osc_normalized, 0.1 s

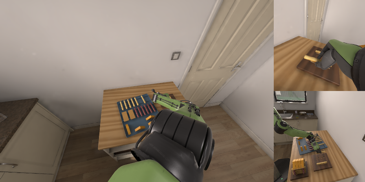R 254 -700 75, 23 -40 -89, -62 -76 18, 4, tips 16 32 124, 16 59 125, 7 43 67, -10 41 59. Base. Head -52 46. Camera 99 -64 799, 43 -55 -72, -79 -61 0

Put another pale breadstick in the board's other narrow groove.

[-0.054, -0.026, -0.030, -0.004, -0.005, -0.013, 1.00, 0.000, 0.000, 0.000, 0.000, 0.000, 0.000, 0.000, 0.000, 0.000, 0.000, 0.000, 0.000, 0.000, 0.000, 0.000, 0.000, 0.000]
